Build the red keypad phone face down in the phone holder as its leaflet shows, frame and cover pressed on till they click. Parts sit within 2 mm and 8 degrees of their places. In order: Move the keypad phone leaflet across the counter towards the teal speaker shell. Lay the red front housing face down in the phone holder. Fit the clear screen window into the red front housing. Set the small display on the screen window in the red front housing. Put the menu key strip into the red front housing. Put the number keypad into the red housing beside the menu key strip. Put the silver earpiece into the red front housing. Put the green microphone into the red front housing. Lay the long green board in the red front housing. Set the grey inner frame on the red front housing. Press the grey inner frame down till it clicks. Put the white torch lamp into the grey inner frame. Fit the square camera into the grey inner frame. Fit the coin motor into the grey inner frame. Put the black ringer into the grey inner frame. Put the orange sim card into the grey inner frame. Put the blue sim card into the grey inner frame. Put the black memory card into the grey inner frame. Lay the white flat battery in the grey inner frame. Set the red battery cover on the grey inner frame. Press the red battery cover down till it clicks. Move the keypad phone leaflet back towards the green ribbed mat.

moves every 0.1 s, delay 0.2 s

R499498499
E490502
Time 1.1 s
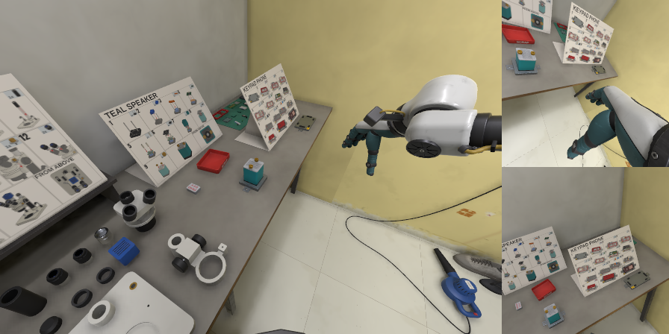C542 R571585355500600500486500599096t515488623i521606624m504606625r487607622l472604602e607513260 E491538

E465506
E431513
E401518
E384522
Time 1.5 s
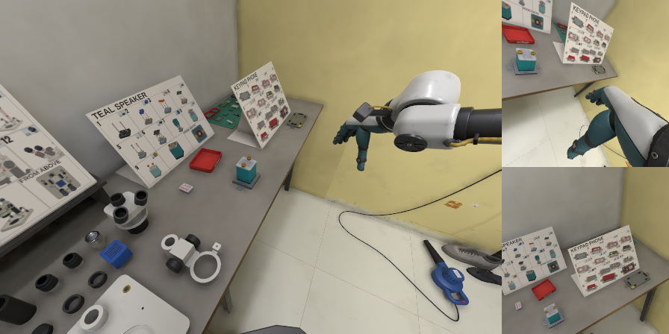C543 R549584366500600500470500595096t515488623i521606624m504606625r487607622l472604602e601513278 E482539

E385521
E405518
E440511
hold
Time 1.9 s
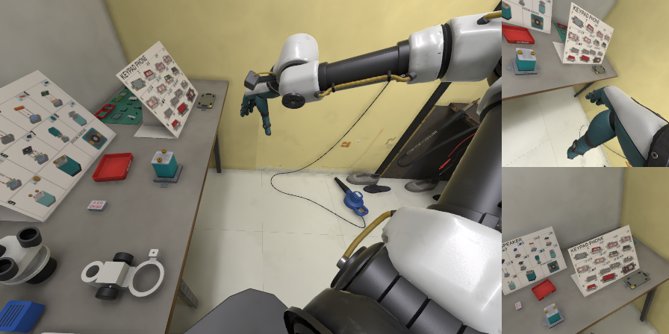C547 R483583376500600500431500572096t515488623i521606624m504606625r487607622l472604602e568511319 E456544

hold
hold
hold
hold
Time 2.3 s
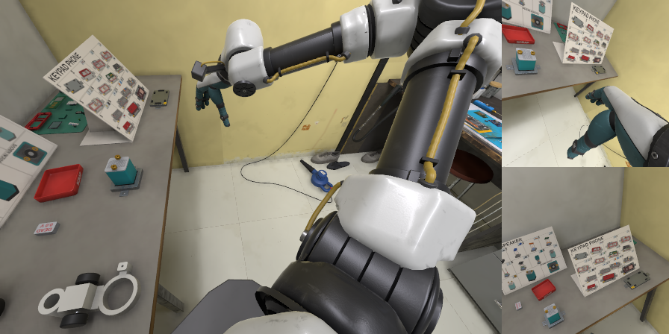C548 R474583375500600500426500568096t515488623i521606624m504606625r487607622l472604602e562511324 E452545

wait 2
R500492498e502497500
R500484498e501487499
R500479498e500479498
R499483498e498481500
R499492499e499490501
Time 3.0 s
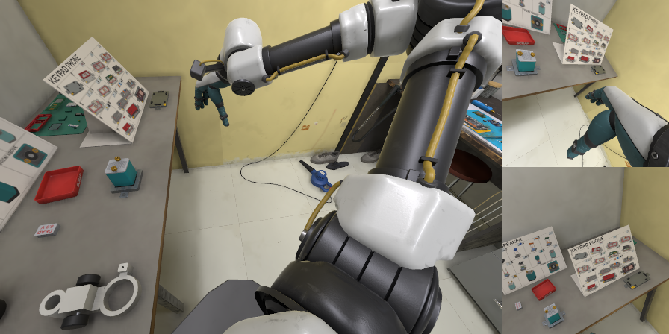C548 R473582375500600500426500568096t515488623i521606624m504606625r487607622l472604602e561509324 E452545

hold
R499499500
R499496499
R499494499e502499500
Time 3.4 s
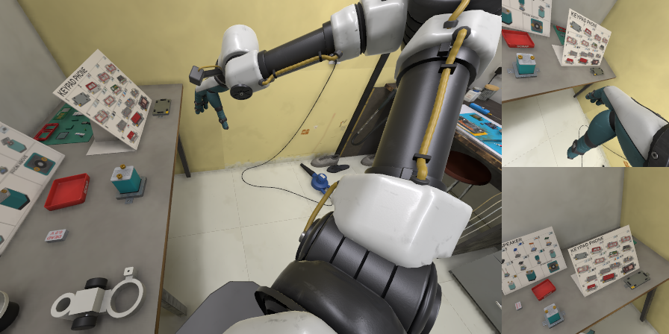C547 R472583376500600500426500568096t515488623i521606624m504606625r487607622l472604602e559509325 E452545

R500494498e502498501
R500494498e502498501
R500494498e502498501
R500494499e501498501
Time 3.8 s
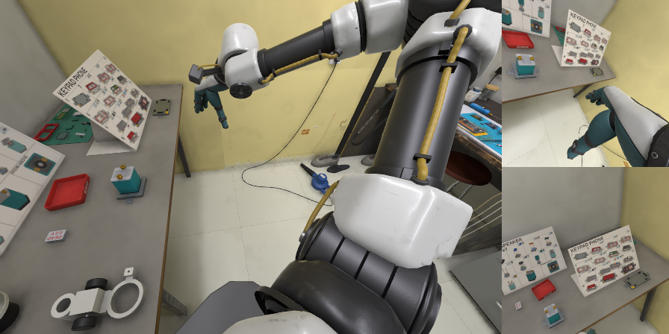C547 R471583377500600500426500568096t515488623i521606624m504606625r487607622l472604602e559509325 E452545

R499493499e501496501
R499494499e501497501
R499494499e501497501
R500494499e502498501
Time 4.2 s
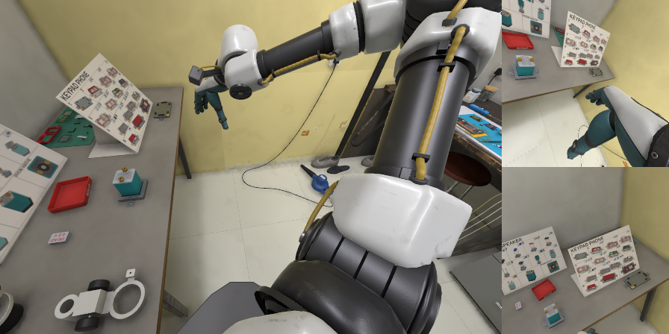C547 R471583377500600500426500568096t515488623i521606624m504606625r487607622l472604602e558508325 E452545

R500494498
hold
R499497499
R499496499e501499501
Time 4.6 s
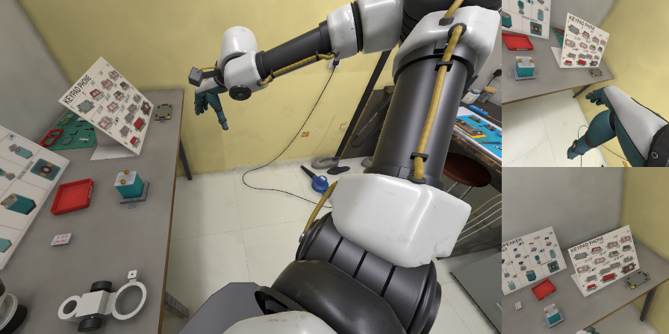C547 R470583377500600500426500568096t515488623i521606624m504606625r487607622l472604602e557508325 E452545

hold
hold
hold
hold
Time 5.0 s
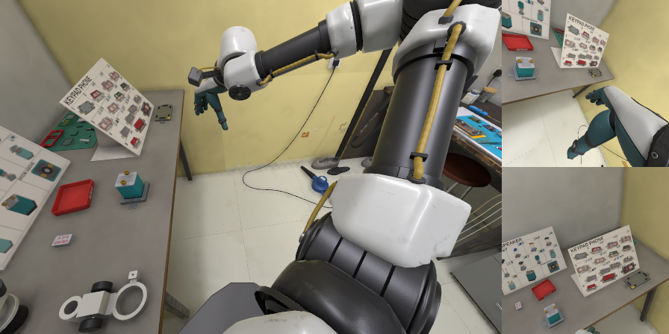C547 R470583378500600500426500568096t515488623i521606624m504606625r487607622l472604602e557508326 E452545

hold
hold
B499498502
B499496504
B498494505
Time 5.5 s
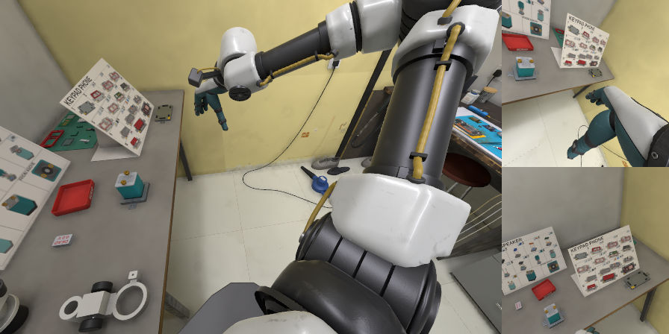C547 R470583377500600500426500568096t515488623i521606624m504606625r487607622l472604602e557508326 E452545

B498492507
B497490509
B497488511
B496486513
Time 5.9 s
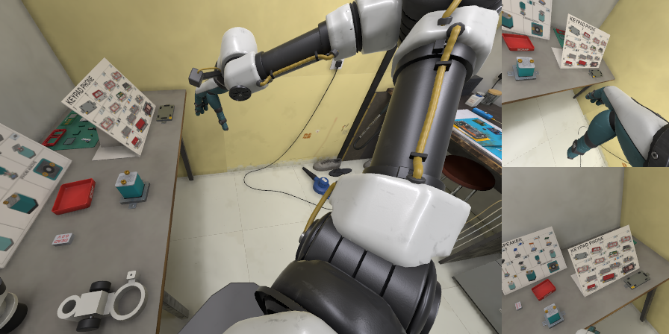C547 R470583378500600500426500568096t515488623i521606624m504606625r487607622l472604602e557508326 E452545

B496484515
B495482517
B494480519
B494478521
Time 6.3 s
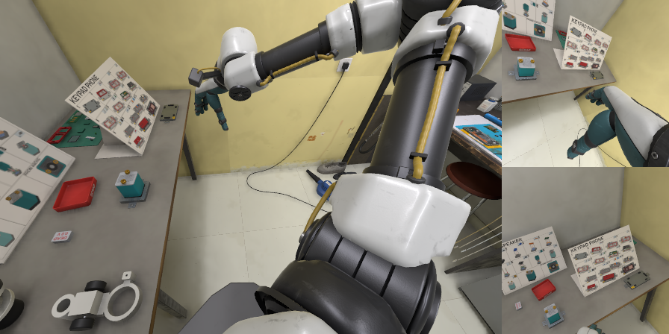C547 R470583378500600500426500568096t515488623i521606624m504606625r487607622l472604602e557508326 E452545

B494477522
B493475523
B492473525
B492471527
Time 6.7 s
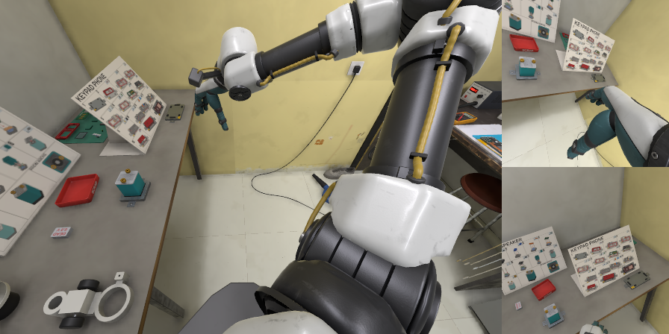C547 R470583378500600500426500568096t515488623i521606624m504606625r487607622l472604602e557508326 E452545

B492470528
B492468530
B491466532
B491465533
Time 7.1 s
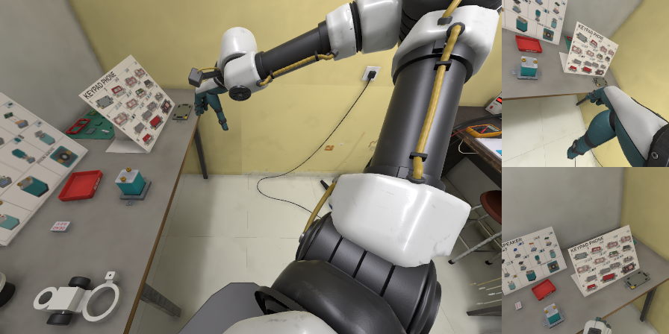C547 R470583378500600500426500568096t515488623i521606624m504606625r487607622l472604602e557508326 E452545

B491464534
B490462535
B490460536
B490459537
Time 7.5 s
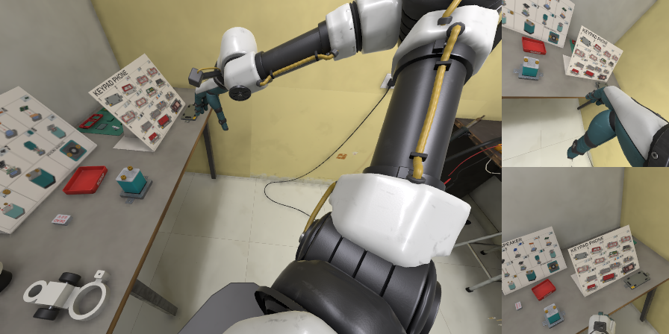C547 R470583378500600500426500568096t515488623i521606624m504606625r487607622l472604602e557508326 E452545

B489458539
B489457540
B489457540
B489455542
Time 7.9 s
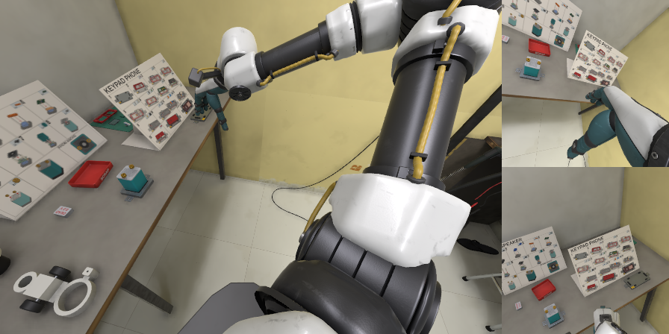C547 R470583378500600500426500568096t515488623i521606624m504606625r487607622l472604602e557508326 E452545

B488455543
B488454543
B488453544
B488452544
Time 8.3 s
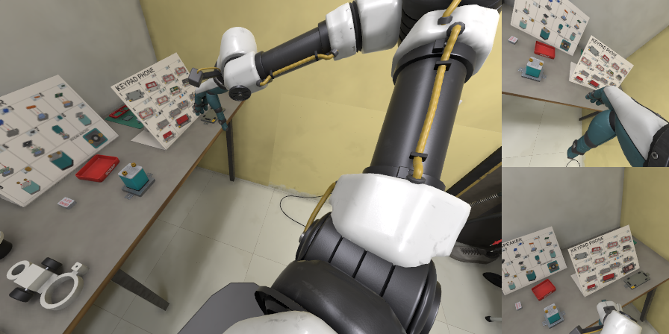C547 R470583378500600500426500568096t515488623i521606624m504606625r487607622l472604602e557508326 E452545

B488451545
B488451545
B488452545
B488451546
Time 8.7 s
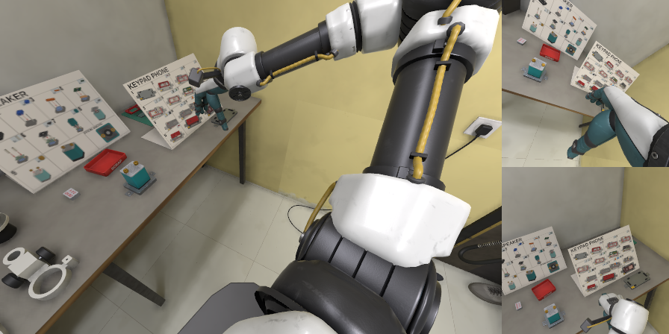C547 R470583378500600500426500568096t515488623i521606624m504606625r487607622l472604602e557508326 E452545

B488451546
B488451545
B487451546
B487451546
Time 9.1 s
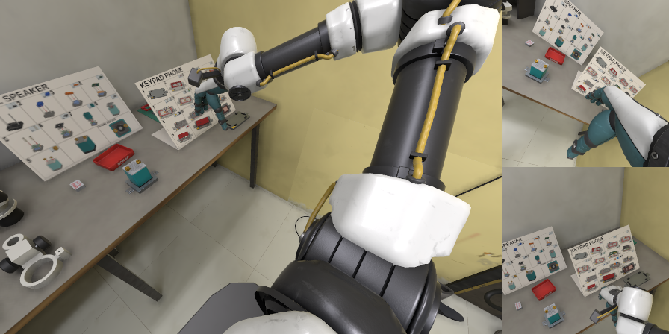C547 R470583378500600500426500568096t515488623i521606624m504606625r487607622l472604602e557508326 E452545

B488450546
B488451545
B488452544
B488452545
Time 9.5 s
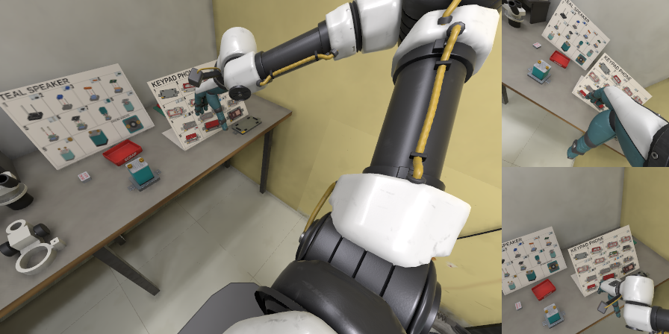C547 R470583378500600500426500568096t515488623i521606624m504606625r487607622l472604602e556508325 E452545

B488452544
B488453544
B488454543
B489455542
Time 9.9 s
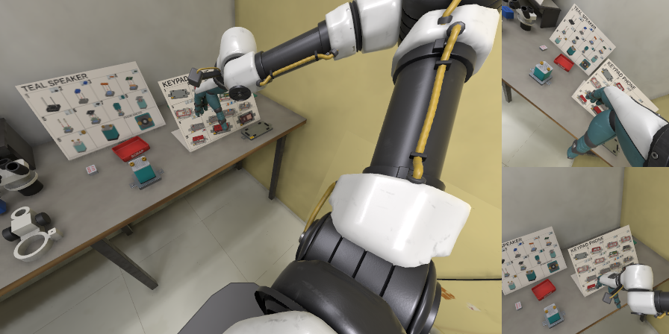C547 R470583377500600500426500568096t515488623i521606624m504606625r487607622l472604602e557508326 E452545

B489455542
B489456541
B489457540
B489459538
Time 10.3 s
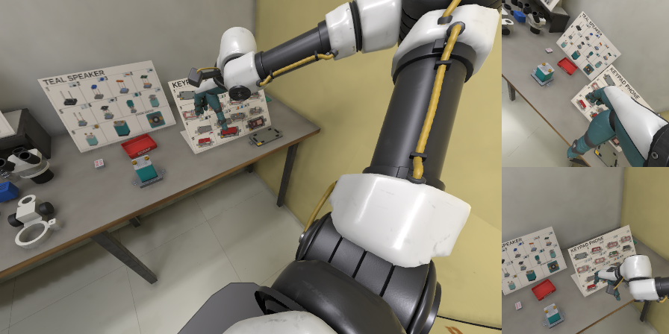C547 R470583377500600500426500568096t515488623i521606624m504606625r487607622l472604602e557508325 E452545

B489459538
B490461537
B491462535
B491464533
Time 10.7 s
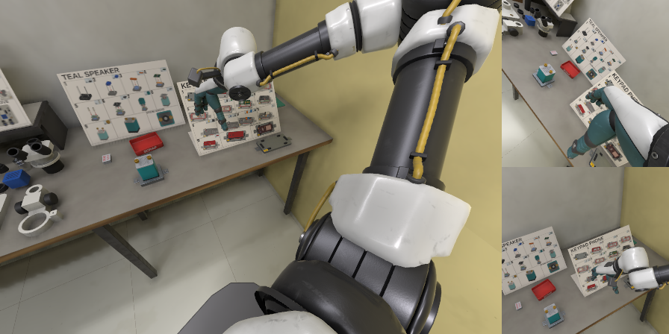C547 R470583377500600500426500568096t515488623i521606624m504606625r487607622l472604602e556508326 E452545

B491465533
B491467531
B491468530
B492470528
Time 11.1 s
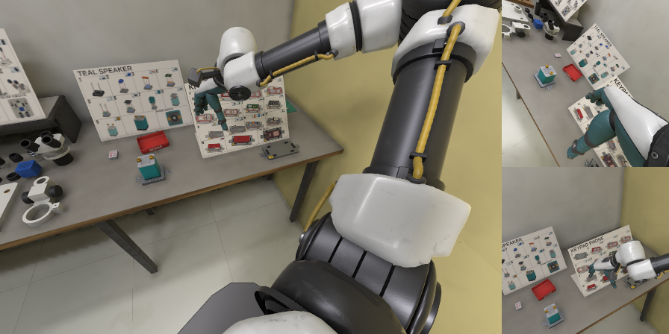C547 R470583377500600500426500568096t515488623i521606624m504606625r487607622l472604602e556508325 E452545

B492471527
B493473525
B493475523
B494477521
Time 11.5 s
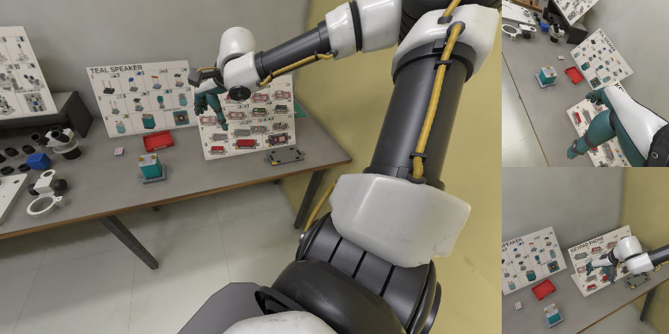C547 R470583377500600500426500568096t515488623i521606624m504606625r487607622l472604602e556508325 E452545

B494479520
B495480519
B495482517
B496484515
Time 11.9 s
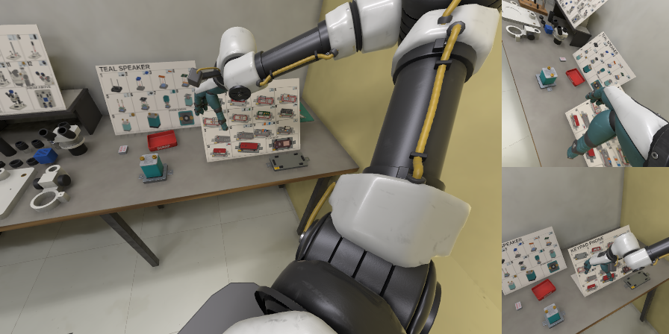C547 R470583377500600500426500568096t515488623i521606624m504606625r487607622l472604602e556508325 E452545

B496487513
B496488511
B497490509
B498492507
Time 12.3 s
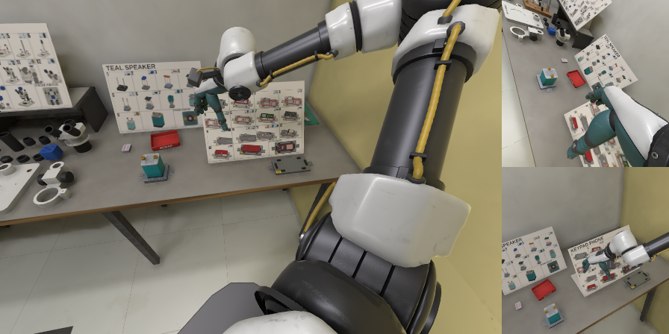C547 R470583377500600500426500568096t515488623i521606624m504606625r487607622l472604602e556508325 E452545

B499495505
B499497503
hold
hold
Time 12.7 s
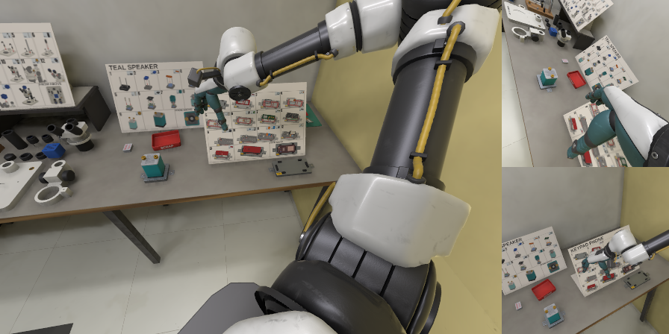C547 R470583377500600500426500568096t515488623i521606624m504606625r487607622l472604602e556508325 E452545

hold
hold
hold
R500497499
R500491498e502495500
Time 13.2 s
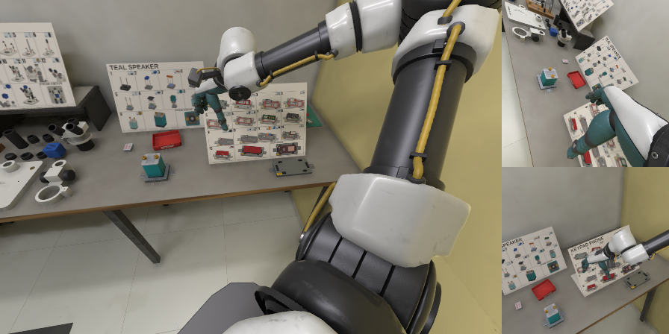C547 R470583377500600500426500568096t515488623i521606624m504606625r487607622l472604602e557508325 E452545

R499482498e501485499
R499474498e499476498
R500472498e499474497
R500475499e500476499
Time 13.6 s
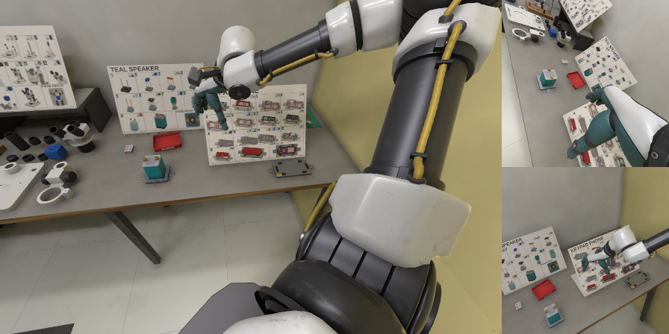C546 R469582378500600500426500568096t515488623i521606624m504606625r487607622l472604602e555507325 E452545

R499478499e500478500
R499480499e500480501
R499479499e500480501
R499477499e500479501
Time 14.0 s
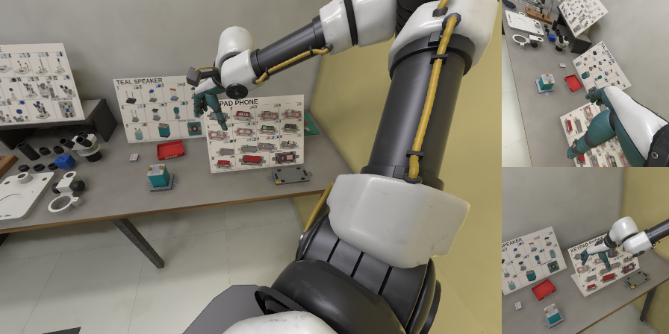C546 R468582379500600500426500568096t515488623i521606624m504606625r487607622l472604602e553505325 E452545

R499478499e500479501
R499483499e501484503
R499490499e503491505
hold
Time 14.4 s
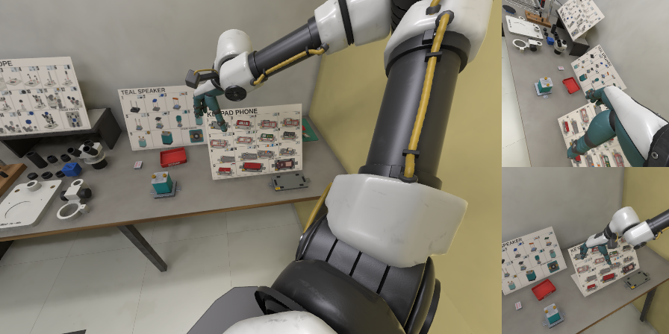C545 R467582380500600500426500568096t515488623i521606624m504606625r487607622l472604602e551504326 E452545

hold
hold
hold
hold
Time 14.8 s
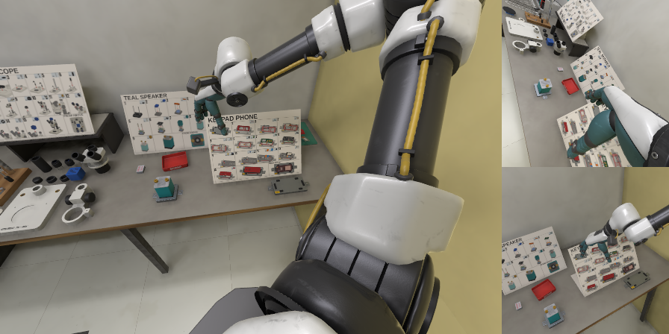C545 R467585380500600500426500568096t515488623i521606624m504606625r487607622l472604602e551506327 E452545

R500496499
R501494502501500501500
R502490508503501502500
R504485515505502502500
